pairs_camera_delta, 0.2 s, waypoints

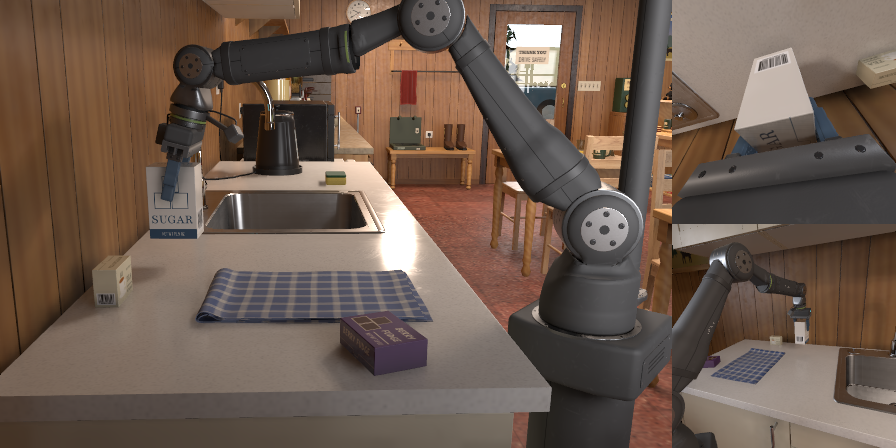R -295 -61 1123, -26 94 22, 1 23 -97, 59. Camera 330, 1 -97 -23

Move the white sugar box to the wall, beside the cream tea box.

position x=-28 y=+14 z=-25 rotation rx=+0.0 ry=-2.1 rz=-0.2 grip=-6
